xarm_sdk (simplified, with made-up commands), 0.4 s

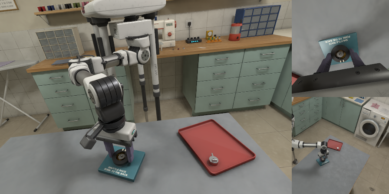R 748 -293 891, 0 -1 -100, -70 -72 1, 56. Camera 1094 -327 1275, -81 32 -49, 42 90 -10
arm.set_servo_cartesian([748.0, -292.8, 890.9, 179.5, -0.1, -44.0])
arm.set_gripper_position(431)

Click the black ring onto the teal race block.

arm.set_servo_cartesian([747.8, -292.4, 878.6, 179.5, 0.1, -44.1])
arm.set_gripper_position(354)
